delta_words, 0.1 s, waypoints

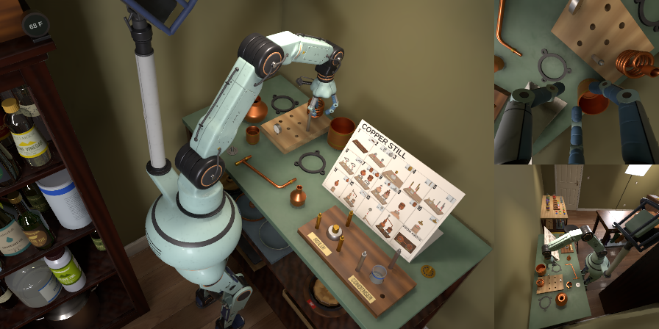R 279 1088 1232, -1 100 0, 71 1 71, 44, tips 0 -29 146, 26 15 146, -26 15 146. Base. Camera 2157, 0 75 66, 100 0 0

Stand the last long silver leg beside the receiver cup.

R left 18 down 24 away 53 tipaway 1 ccw 1 open 1t500500500i500500500m499500500 B500500500
